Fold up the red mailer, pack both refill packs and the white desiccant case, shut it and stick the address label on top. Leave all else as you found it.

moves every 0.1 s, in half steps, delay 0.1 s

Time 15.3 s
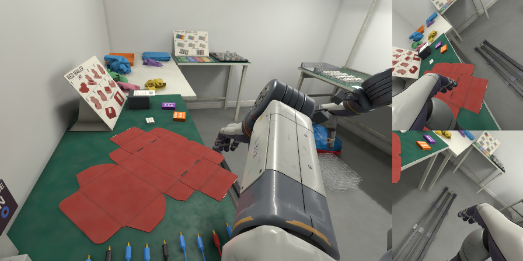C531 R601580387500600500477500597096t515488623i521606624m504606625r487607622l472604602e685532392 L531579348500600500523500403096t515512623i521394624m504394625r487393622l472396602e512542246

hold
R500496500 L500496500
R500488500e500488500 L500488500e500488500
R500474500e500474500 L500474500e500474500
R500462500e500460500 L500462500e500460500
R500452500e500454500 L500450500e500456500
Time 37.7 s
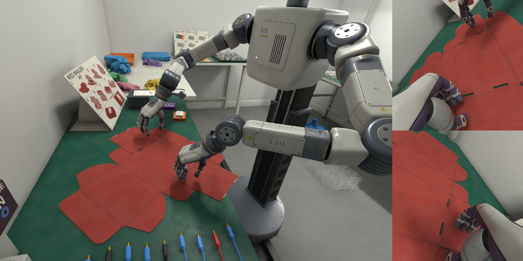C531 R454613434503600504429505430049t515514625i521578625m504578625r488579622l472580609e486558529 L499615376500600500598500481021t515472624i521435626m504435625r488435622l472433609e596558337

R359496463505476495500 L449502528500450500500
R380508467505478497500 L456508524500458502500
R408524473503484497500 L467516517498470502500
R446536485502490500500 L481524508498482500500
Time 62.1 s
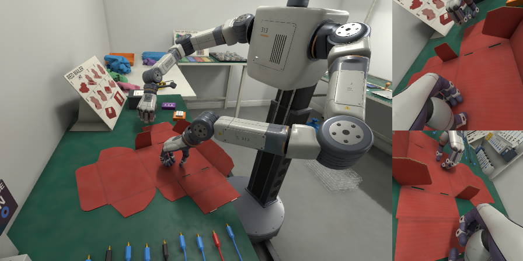C531 R455619457499600493493493400006t516517607i519531583m506544574r490540566l478539560e490544552 L489619392500600500588500452020t515470624i520436625m504435625r488435622l472433609e582559342

R502530500
R505512485
R506504482 Lt499501500
R505492485
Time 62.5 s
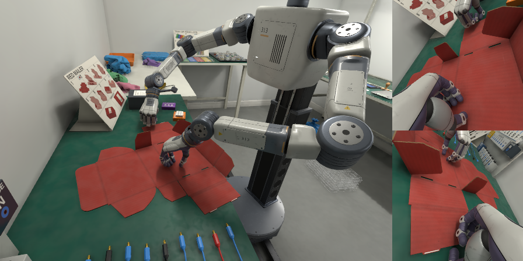C531 R457624458499600493493493400006t516517607i519531583m506544574r490540566l478539560e491546551 L489619392500600500588500452019t515470624i521436625m504435625r488435622l472433609e582559342

R500482492 Lt499502501i500500501
R494486499 Lt499501501
R489502506
R491518506
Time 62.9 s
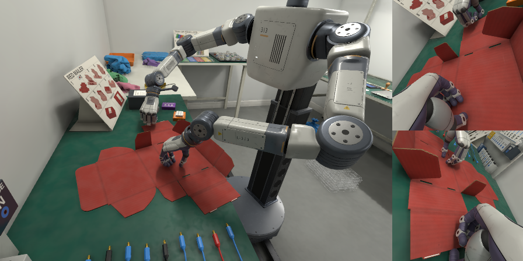C531 R457621458499600493494493400006t516517607i519531583m506544574r490540566l478539560e491545552 L489619392500600500588500452020t515471624i521437626m504436625r488435622l472433609e582559342

R496524501e497502495
R501516487 Li500498500
R504506483
R506496482
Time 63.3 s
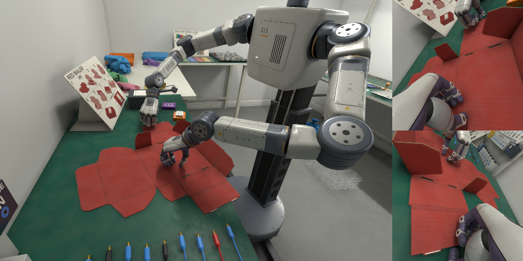C531 R456624458499600493493493400006t516517607i519531583m506544574r490540566l478539560e490545551 L489619392499600500588500452019t515470624i521436625m504436625r488435622l472433609e582559342

R504486489
R502470489
R503460487
R504450483 Li500498500
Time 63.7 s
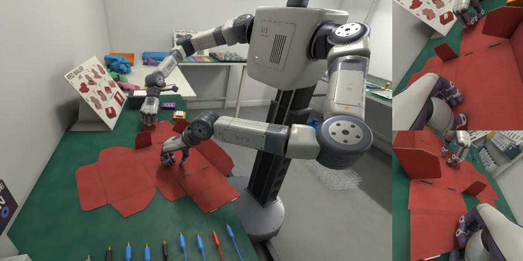C531 R457621457499600493493493400007t514516607i519531583m506544574r490540566l478539560e490544552 L489619392500600500588500452020t515471624i521436625m504436625r488435622l472433609e582559342

R508448480
R511446475
R516444468
R518442461
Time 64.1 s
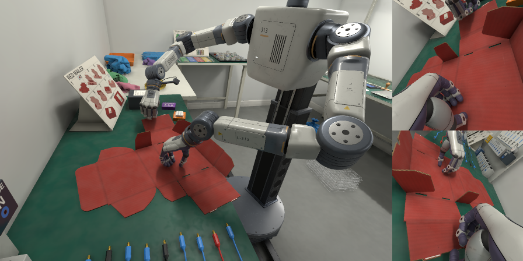C531 R459610454499600493494493400007t514516607i519531583m506544574r490540566l478539560e489539553 L489619392500600500588500452020t515470624i521435625m504436625r488435622l472433609e582559342

R523444454 Li500499501
R524450452 Lt499502500
R526456449
R528464449e481492471
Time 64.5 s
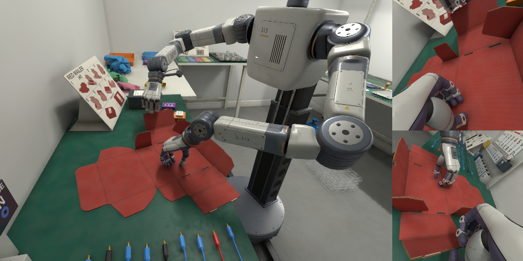C531 R464599446499600493494493400006t515516607i519531583m506544574r490540566l478539560e487538550 L489619392500600500588500452020t515471624i521436625m504436625r488435622l472433609e582559342

R529472447
R527482447 Lt499500501
R525492447
R525498447
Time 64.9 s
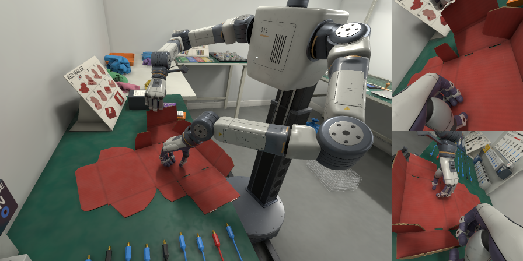C531 R469594437499600493494493400006t515517607i519531583m506544574r490540566l478539560e483538543 L489619392499600500588501452020t515471624i521436626m504436625r488435622l472433609e582559342

R527502447
R530506442
R529500445 L505526495
R517470464 L503504497
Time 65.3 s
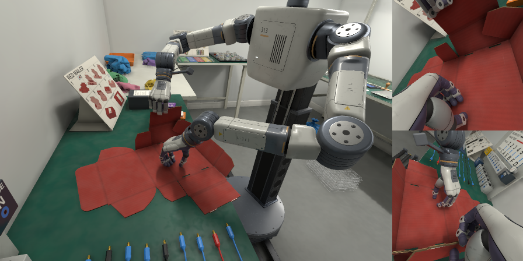C531 R476593427499600493494493400007t514516607i519531583m506545575r490540566l478539560e480541534 L489619392499600500588501452020t515471624i521436626m504436625r488435622l472433609e582559342

R497444495 L503478497
R470446539 L502448498
R458470571e516466564 L502428500i500501499e498466482
R469494562 L502446502t500500499
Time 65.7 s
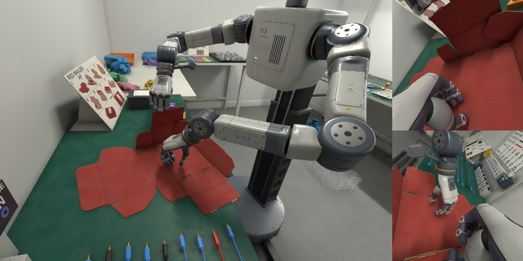C531 R474585428499600494493494400006t516517607i519531583m506544574r490540566l478539560e481536540 L490613391500600500588500452021t515471625i521434626m504436625r488435622l472433609e582555340

R485500526
R496504501
L499504496
hold
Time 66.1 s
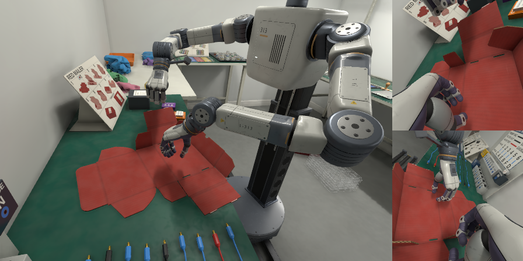C531 R471584434499600493493493400006t516517607i519531583m506544574r490540566l478539560e482535542 L490608391500600500588500452021t515471624i521435625m504436625r488435622l472433609e582554339

hold
hold
R500500502
R503498503 L500502500
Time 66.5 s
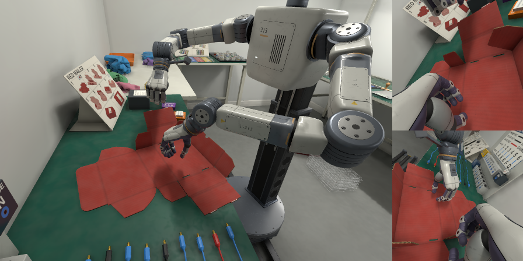C531 R471584434499600493493493400006t516517607i519531583m506544574r490540566l478539560e482535542 L490608391500600500588500452021t515471624i521435625m504436625r488435622l472433609e582554339

hold
hold
L500500502
R500502500
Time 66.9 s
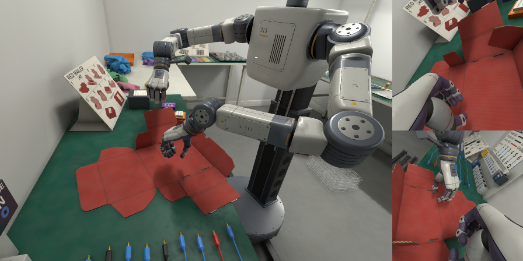C531 R471584435499600493493493400006t516517607i519531583m506544574r490540566l478539560e482534543 L490608392500600500588500452021t515471624i521435625m504436625r488435622l472433609e582554339

hold
Rt500499501i500500504m500500501
Rt501495508i501509523m500501511r500499505l501499501
Rt503486515i502531540m499509532r499502525l502496512
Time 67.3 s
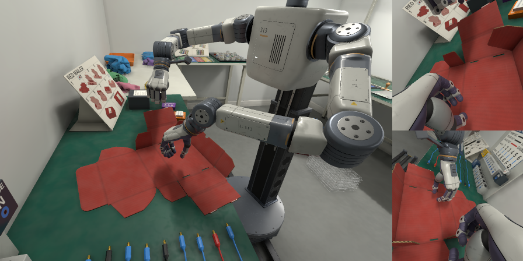C531 R471584434499600493493493400006t516517607i519531584m506544574r490540566l478539560e482535543 L490608392500600500588500452021t515471624i521435625m504436625r488435622l472433609e582554339

R500500500t502477514i503560535m498538545r497528549l499509537
Rt498477507i501555516m498559535r498558547l495542545
Rt498486502i499537500m499542517r499557526l491561528
Rt498495499i499519496m500523501r500533505l495549505
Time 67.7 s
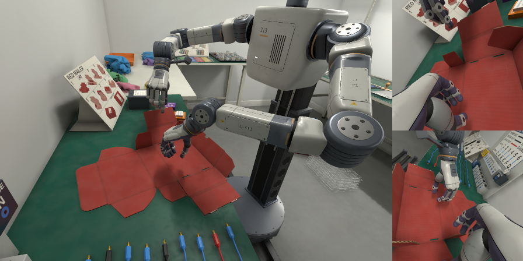C531 R471584435499600493493493400075t518493624i522587628m504580623r488567618l477550600e482535543 L490608392500600500588500452021t515471624i521435625m504436625r488435622l472433609e582554339

Rt499499500m500510500r500515498l498526493
Rr500508498l500511495
Rm500504500
hold
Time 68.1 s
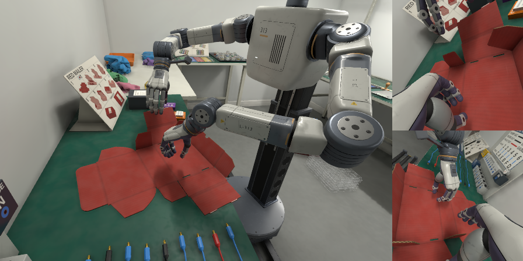C531 R471584434499600493493493400096t515488623i521604625m504606626r488605622l472602604e482535543 L490608392500600500588500452021t515471624i521435625m504436625r488435622l472433609e582554339

Rr500501500 Lt500506502i499492502m500505496r500502499
Lt500519503i498478503m501517482r501514489l502506498
Lt500532500i495468500m502519466r502525470l506523484
Lt500533497i495470496m502513458r502522458l507528465
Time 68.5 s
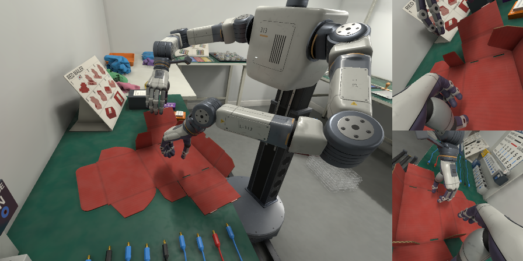C531 R471584434499600493493493400096t515488623i521604625m504607625r488607621l472603603e482535543 L490608392500600500588500452035t514484627i519419628m504449612r488446614l474438608e582554339

Lt501522496m501502473r501508460l504519459
Lm500500487r500499477l501505473
Lm500500495r500498491l500499486
Lr500499497l500498495
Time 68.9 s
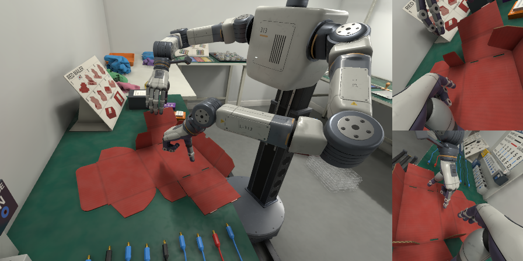C531 R471584434499600493493493400096t515488623i521604625m504607625r488607622l472603603e482535543 L490608392500600500588500452071t515511623i515395624m506456576r490460568l479462564e582554339

Ll500499497
hold
hold
R507504492500502500500t500512501i500492501m500491500r500491500l500493504 L509500494500498500500t500486502i500514502
R515506484502504500500t500516501i500488501m500488500r500488500l500490505 L518500488500496502500t500483500i500517498
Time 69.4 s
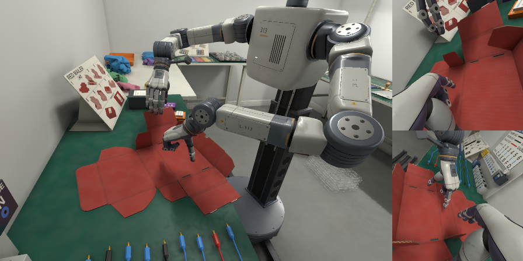C531 R472584434499600493493493400096t515491624i521602626m504604625r488604622l472601604e482535543 L490608391500600500588500453066t515509624i515399625m506456574r490460566l478461560e582554339

R527510474504504499500t500514501m500488500r500488500l500490505 L531502481500492502500t500485496i500514495
R534514468504506501500t500512500i500494498m500488500r500488500l500489503 L536502476500490502500t500489489i501513483
R540516460504508501500t500513500i500493499m500488500r500488500l501489502 L541502473500488502500t500489484i501511485
R542518460504510499500t500512500i500490500m500488500r500488500l500487500 L543502470501486504500t500495491i500503493
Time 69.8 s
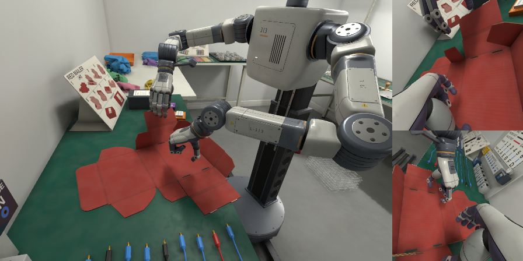C531 R476586429499600495490495401067t515508625i521590625m504589625r488589622l472587609e481536539 L496608388499600500590501457037t516490616i516420613m506456574r490460566l478461560e588554337

R542520458504508499500t500509500i500488500m500488500r500488500l500496500 L545504472500486502500t500496494i500500499
R542524460504508499500t500502500i500489500m500495500r500495500l500497500 L545504472502486502500t500494499i501504499m500500499r500500499l501500499
R539528463504508499500t500502500i500495500m500495500r500496500l500498500 L543502472502488502500t500497497i500502498m500500501r501500500
R532536468504508499500t500502500m500498500e497522458 L543502472500488502500t500494499i500506499m500500499r500500499l500500499
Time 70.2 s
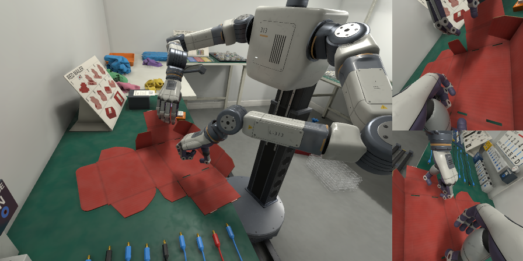C531 R485590422500600498484498401044t515518625i521576626m504577625r488577622l472579610e479541530 L504609382497600501594503466027t516483608i516424608m506456574r490460565l479461560e599553334

R524544476t501515497i500493499m500494499 L543502472500486502500t500501499i500499500m500500501r500500501
R517550482502502502500t500505499i500496499m500498499 L543504472500486502500i500498500
R510552492t499497500i501500500m500501500 L543502472501486504500
R503554497500502500500i500503501m500502501 L543502472501488504500l501500501
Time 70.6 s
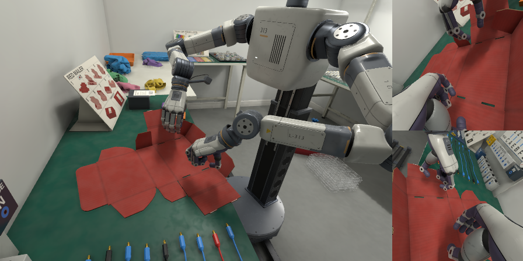C531 R489600417500600501481501402034t515524624i521572625m504573625r488575622l472577609e480547522 L513609376495600501597505475028t516483607i516423608m506456575r490460566l478461559e612551332

R500554500 L543502474500488502500
R500554500i500501500 L538502475500490502500
R500550500 L529502481500492502500
R500544500 L519502486500494500500
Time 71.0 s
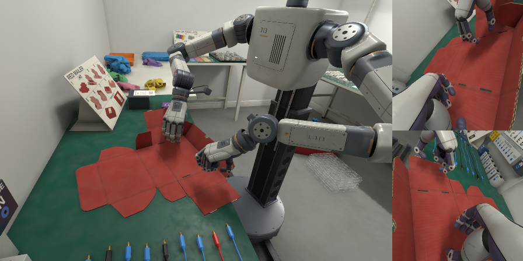C531 R489609417500600500480500402040t515520624i521574626m504575626r488575622l472577609e481551522 L520610372493600501598507482028t516483607i516423608m506456575r490460566l479461560e619548331

R500536500 L511502494
R498528500 L503500497500498500500
R498526500
R500532500 L500500500
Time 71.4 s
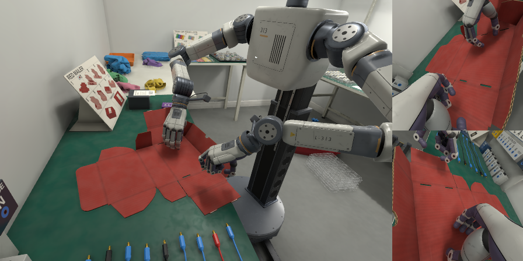C531 R489616417500600500480500402040t515520624i521574625m504575626r488575622l472577609e483555522 L522610370493600501598507484028t516483607i516423608m506456575r490460567l479461560e622547331

R500538500
R500538500
R501532504
R501532504
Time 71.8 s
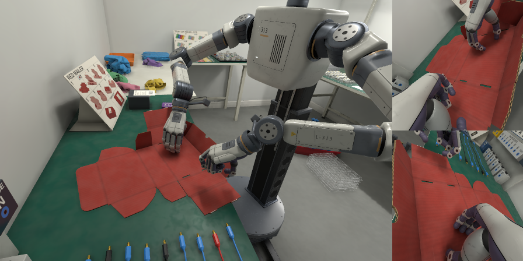C531 R489619417499600500480499402040t514518624i521573625m504574625r488575622l472577609e484557521 L523609371493600501598507484028t516483607i516423608m506456575r490460567l479461560e622547331

Rt501501501
Rt501502501
Ri500502501
Ri500503501m501502501
Rt502503501 L495502497
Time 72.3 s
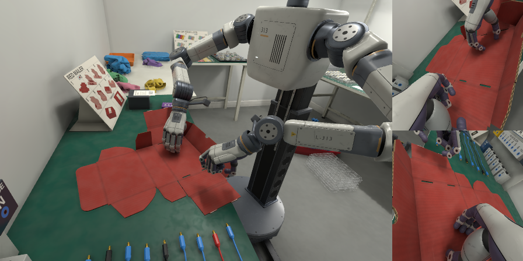C531 R489619416499600500480500402040t514518624i521573625m504573625r488575622l472577609e484556521 L522610371493600501598507484028t516483607i516423608m506456575r490460567l479461560e622547331

L493502495
Ri500504500m500502500 L492504493
Rt502503500m500502500 L492504493
Rt502503500
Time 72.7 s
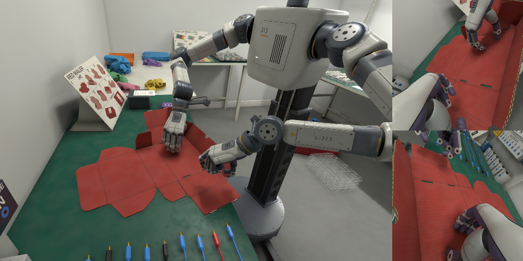C531 R489619417500600500480500402041t514518625i521574625m504574625r488575622l472577609e484556521 L522610370493600501598507484028t516483607i516423608m506456575r490460567l479461560e622547331

hold
Rt503504500i501503501
Li502503502
Rm499501500 Li505507504
Li505512497
Li504513495
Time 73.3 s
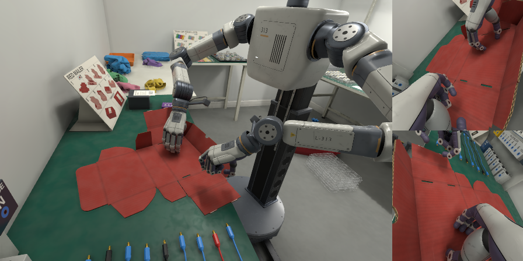C531 R489619417499600500480500402042t515518624i521574625m504575625r488575622l472577609e484556521 L522610370493600501598507484026t516483607i520428611m506456575r490460567l479461560e622547331

Rt503505501i500504501 Li501513494
Rm500499500 Li500512493
Li499511492
Li499510493
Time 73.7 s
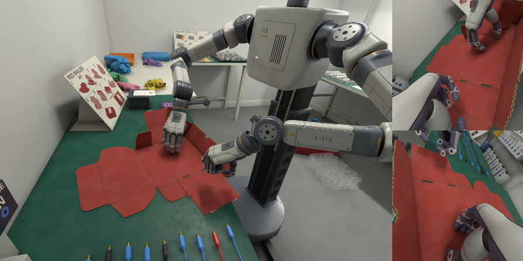C531 R489619417500600500480500402041t515519625i521574626m504575625r488575622l472577609e484556521 L522610370493600501598507484017t516483607i522446601m506456575r490460567l479461560e622547331

Li499509494
Li499508495
Rt503505499 Li499508494
Li499508494
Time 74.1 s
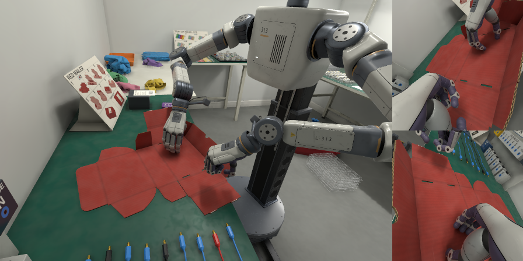C531 R489619417500600500481500402041t515519625i521574626m504575625r488575622l472577609e484556521 L522610370493600501598507484012t516483607i521456594m506456575r490460567l479461560e622547331

Li499507494
Li499507494
Ri500504500 L505504503i500505495
Rt504505500 L526506515502498500500
